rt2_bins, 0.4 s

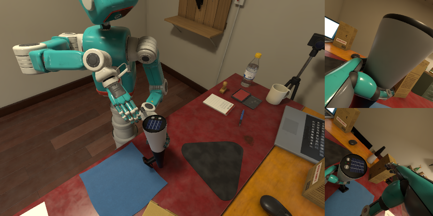R 344 136 296, 1 20 -98, 78 61 14, 63, tips 10 -25 70, 14 87 70, 3 88 71, -9 88 68, -20 83 55. L 355 214 162, 98 -19 -8, -20 -97 -14, 52, tips 8 -3 82, 14 -68 81, 3 -61 83, -8 -63 80, -19 -63 70. Camera 713 232 666, -73 0 -69, -5 100 4

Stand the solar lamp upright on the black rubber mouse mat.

0 129 53 142 150 128 82 0 128 128 128 128 128 128 128 128 128 128 128 128 128 128 128 124 193 136 121 129 171 108 129 128 128 128 128 128 128 128 128 128 128 128 128 129 129
